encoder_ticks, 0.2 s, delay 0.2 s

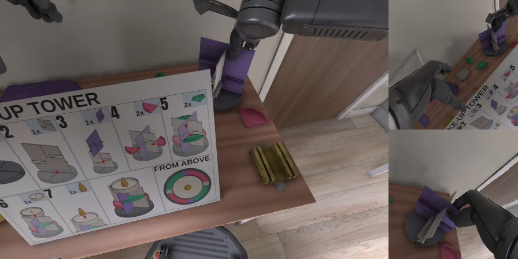R joints 120 22 -105 96 63 -71 92, 601 -38 163, 14 9 -99, 98 -16 13, 0, tips 18 42 123, 24 56 127, 6 54 125, -10 43 56, -22 37 54. L joints 17 123 38 124 116 -78 50, 349 261 348, 0 0 -100, -100 0 0, 96, tips 15 12 123, 21 -106 124, 4 -106 125, -13 -107 122, -28 -104 102. Torso joints 185. Base. Head 7 48. Camera 148 11 473, 53 8 -84, 12 -99 -2
3411,2303,852,3145,2769,1238,3099,0,18,42,123,24,56,127,6,54,125,-10,43,56,-22,37,54,2240,3447,2482,3462,3368,1163,2619,96,15,12,123,21,-106,124,4,-106,125,-13,-107,122,-28,-104,102,185,0,0,2048,2130,2596

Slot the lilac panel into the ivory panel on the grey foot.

3404,2303,848,3146,2760,1242,3103,0,22,63,113,21,42,122,5,43,119,-11,43,56,-21,37,55,2238,3447,2481,3461,3367,1164,2618,96,15,12,123,21,-106,124,4,-106,125,-13,-107,122,-28,-104,102,185,0,0,2048,2130,2596
